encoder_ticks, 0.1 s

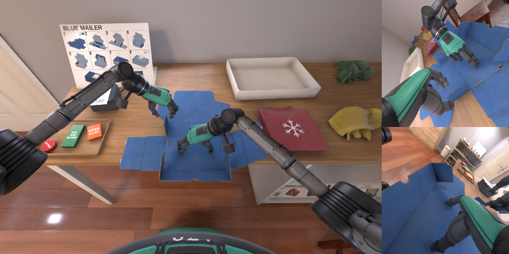R joints 30 22 -43 86 65 -69 -59, 428 -20 15, 2 3 -100, 0 100 3, 96, tips 15 -12 122, 24 106 124, 6 107 125, -10 40 66, -21 39 60. L joints 54 30 -52 70 85 -70 -71, 544 107 98, 11 0 -99, 3 100 0, 37, tips 15 -21 124, 23 -73 125, 6 -73 125, -10 -41 66, -21 -39 60. Torso joints 316. Base. Head 0 49. Camera 100 -1 586, 62 0 -79, 0 -100 0
2385,2304,1559,3027,2790,1262,1382,96,15,-12,122,24,106,124,6,107,125,-10,40,66,-21,39,60,2657,2388,1455,2846,3019,1247,1244,37,15,-21,124,23,-73,125,6,-73,125,-10,-41,66,-21,-39,60,316,0,0,2048,2048,2603

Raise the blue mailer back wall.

2386,2295,1548,2997,2788,1260,1363,88,13,-6,123,24,106,124,10,103,127,-10,40,66,-21,39,60,2667,2344,1451,2753,3013,1262,1188,37,15,-21,124,24,-73,125,6,-73,125,-10,-41,66,-22,-40,60,316,0,0,2048,2047,2602
